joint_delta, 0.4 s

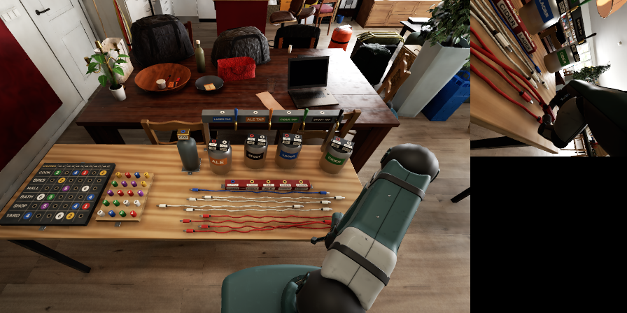R joints 42 67 131 -71 -30, 369 -283 62, 4 -44 -90, 93 -30 19, 2, tips 18 35 106, 18 59 108, 6 44 63. Torso joints 801. Base. Camera 18 172 949, 65 -1 -76, -1 -100 0

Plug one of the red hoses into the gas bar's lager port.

R463477501489700498t501511495i503487494m500500500 B500500500
